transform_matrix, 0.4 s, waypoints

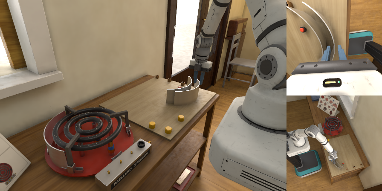R 402 -361 135, -1 1 -100, -100 5 1, 24. Base. Camera 96 593 535, 52 -72 -46, -81 -59 0
matrix: -0.051 -0.999 -0.008 0.402 -0.999 0.051 0.006 -0.361 -0.006 0.008 -1.000 0.135; gripper: 0.024
base: 0.000 0.000 0.000

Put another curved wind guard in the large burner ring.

matrix: -0.051 -0.999 0.003 0.402 -0.999 0.051 -0.001 -0.359 0.001 -0.003 -1.000 0.084
